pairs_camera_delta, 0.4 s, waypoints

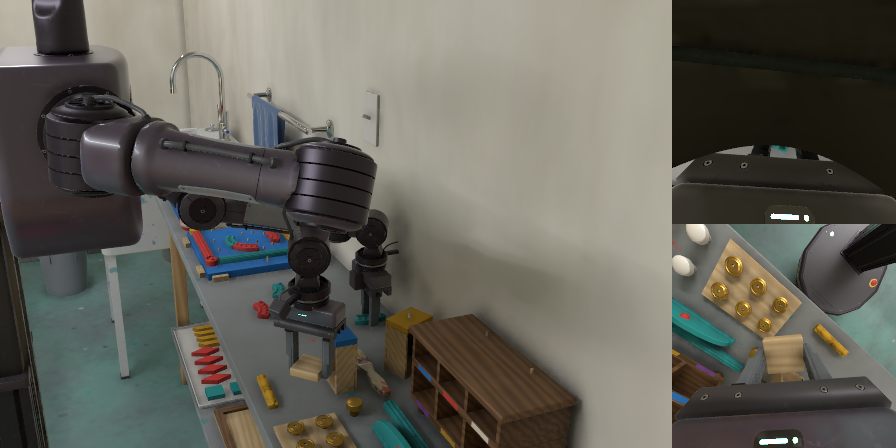R -43 238 1148, 0 94 34, -91 -14 39, 51. L 75 204 1506, 0 94 34, 37 32 -87, 28. Base. Camera 719, 0 -94 -34

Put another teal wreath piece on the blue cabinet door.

R: position x=+0 y=+0 z=+0 rotation rx=-0.3 ry=+0.4 rz=+0.2 grip=-10 | L: position x=-2 y=-37 z=-19 rotation rx=+0.1 ry=-11.3 rz=-4.2 grip=-28 | base forward=+0 left=+1 turn_left=+0.0
